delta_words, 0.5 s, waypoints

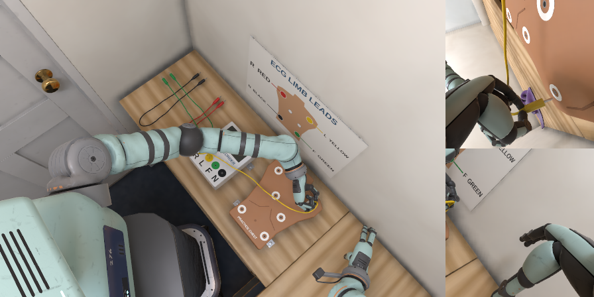R 343 914 46, 24 91 34, 53 -42 74, 81, tips 13 -10 103, 18 89 104, 3 90 105. L 258 960 165, 82 49 -31, 36 0 93, 0, tips 14 -30 91, 16 -44 92, 5 -38 53. Base. Camera 1056, -3 94 34, 100 3 0

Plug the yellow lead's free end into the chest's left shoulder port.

R right 0 L down 4 near 7t501495498i501505498m500500500 B500500500
